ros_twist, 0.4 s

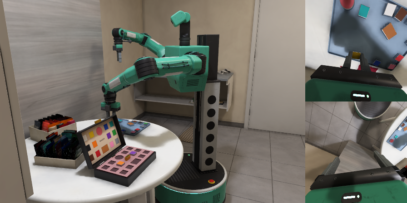R 468 -340 1106, 0 0 -100, 0 100 0, 110. L 585 145 772, 0 0 -100, -85 52 0, 25. Base. Camera 666 1562 1258, -23 -94 -25, -97 24 -1

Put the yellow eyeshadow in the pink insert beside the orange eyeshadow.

right_twist: {linear: {x: -0.001, y: 0.002, z: 0.001}, angular: {x: 0.00, y: 0.00, z: 0.00}}
right_gripper: {position: 0.110}
left_twist: {linear: {x: -0.137, y: 0.178, z: 0.062}, angular: {x: 0.01, y: -0.01, z: -0.05}}
left_gripper: {position: 0.020}
cmd_vel: {linear: {x: 0.000, y: 0.000}, angular: {z: 0.000}}
